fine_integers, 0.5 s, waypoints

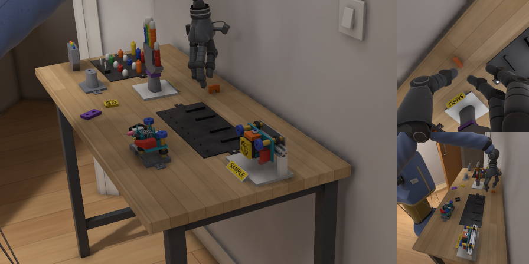R 839 184 65, 4 -3 -100, -58 -81 0, 40, tips 0 -22 177, 15 60 178, -15 21 178. Base. Camera 450 -1667 759, 17 89 -42, 98 -21 -5
83877,18430,6533,29786,-9569,784,4024,0,-2229,17655,1517,6020,17811,-1517,2069,17822,0,0,0

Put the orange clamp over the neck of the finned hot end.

85209,18813,6883,30847,843,1135,4044,0,-2178,17656,1517,6023,17798,-1517,2101,17816,-1,-1,-1
